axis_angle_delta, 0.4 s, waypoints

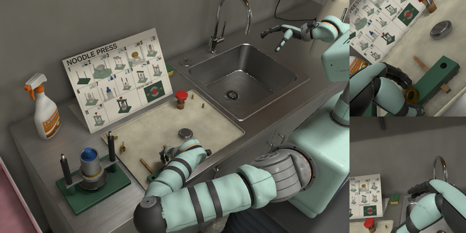R 397 -273 344, 34 73 -60, 92 -40 3, 81, tips 13 -10 103, 18 89 104, 3 90 105. L 377 227 36, 0 0 -100, -100 8 0, 44, tips 12 -11 105, 18 -68 106, 3 -68 106. Base. Camera -88 760 996, 47 -53 -71, -69 -72 8

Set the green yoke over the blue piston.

right position: 0.0 0.0 0.0
left position: 0.0 0.0 -1.0; rotation: 0.03 -0.49 0.87 0.2; gripper: 4.1; thumb: 0.0 -0.3 0.0; index: 0.0 0.3 0.0; middle: 0.0 0.2 -0.1
base: 0.0 0.0 0.0
